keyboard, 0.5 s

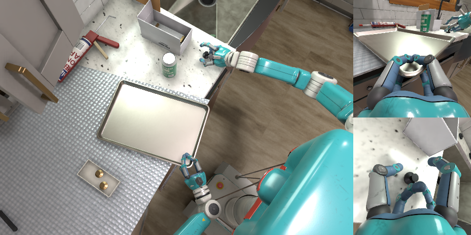R 144 1044 627, -62 60 51, 64 1 77, 53, tips 0 -33 123, 48 0 123, 0 34 124, 17 0 84. L 48 1054 185, -40 -3 92, 65 -71 26, 8, tips 0 8 123, 3 0 121, 0 -14 123, -14 0 123. Camera 1063, 1 95 31, 100 -1 0

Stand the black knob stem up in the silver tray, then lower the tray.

R> x27 thumb 0 17 0 middle 0 -12 1 L> a1 x8 thumb 0 -4 -4 index -5 0 -7 middle 0 5 -6 ring 5 0 -7
